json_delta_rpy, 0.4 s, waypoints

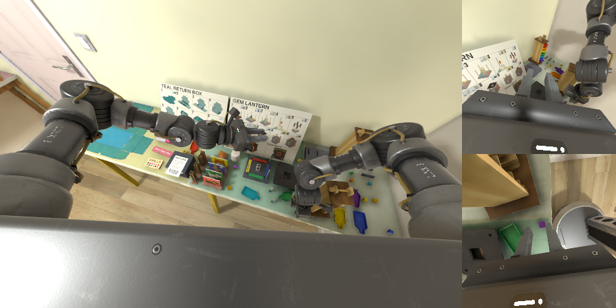R 298 -303 59, -3 -23 -97, -99 12 0, 28. L 490 -94 350, 27 -92 -28, -96 -28 1, 25. Base. Camera 120 4 797, 53 3 -85, 5 -100 0

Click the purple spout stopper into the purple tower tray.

{"right": {"position": {"x": -5.3, "y": -1.3, "z": -35.5}, "rotation": {"roll": 0.1, "pitch": -0.4, "yaw": -0.5}}, "left": {"position": {"x": -0.2, "y": -0.4, "z": 0.0}}}
